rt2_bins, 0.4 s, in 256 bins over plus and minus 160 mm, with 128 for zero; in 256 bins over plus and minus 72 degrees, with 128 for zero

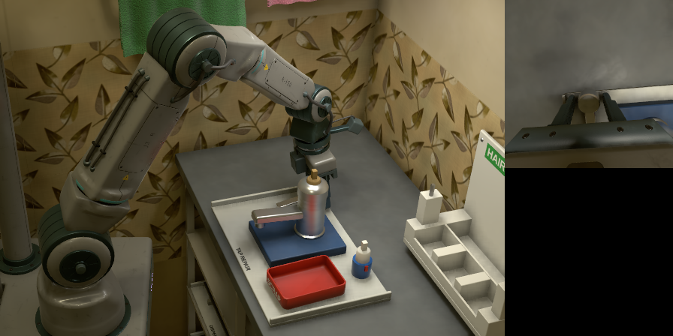R 502 262 866, 17 5 -98, 27 -96 0, 50. Camera 268 -1086 1853, 6 82 -56, 100 -5 3

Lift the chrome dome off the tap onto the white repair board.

0 127 128 132 128 128 128 139
